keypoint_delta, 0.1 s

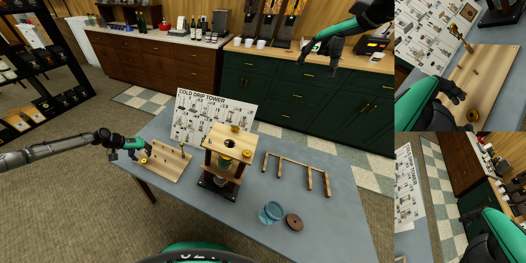R 370 179 455, 12 99 3, -32 1 95, 95, tips 15 -9 124, 24 102 126, 6 102 126, -10 40 66, -21 39 60. L -273 591 403, 0 100 0, -84 -1 -54, 42, tips 15 -18 124, 23 -75 126, 7 -75 125, -10 -40 66, -21 -39 60. Base. Head 0 43. Camera 1389, 0 72 70, 100 0 0

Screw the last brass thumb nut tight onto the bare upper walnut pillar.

R500500500502500496499500504t500500500i500500499m500500500r500501499l500500500 L499520498506501502498500498t501500500m500500500r500500500l500500500 B500500500 E499499
